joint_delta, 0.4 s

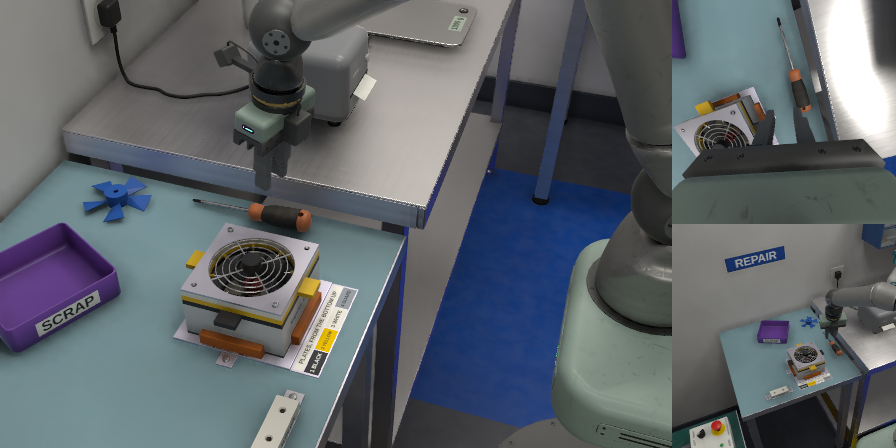R joints -8 20 2 100 -4 53 27, 557 82 920, 12 -2 -99, -26 -97 -1, 26. Torso joints 398. Base. Camera 191 894 1586, 24 -72 -65, -95 -32 0

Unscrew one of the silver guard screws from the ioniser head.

R440548478425517561694490 B500500500
